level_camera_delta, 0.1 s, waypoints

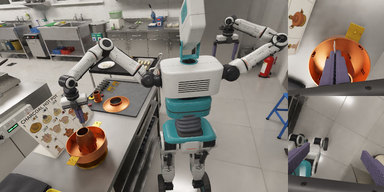R 527 530 1170, 0 100 0, 100 0 3, 128. L -411 650 734, 0 100 1, 96 0 26, 2. Base. Camera 859, -5 57 82, 100 8 0

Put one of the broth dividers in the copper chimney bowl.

R499500501 L501526499500499500498 B500500500
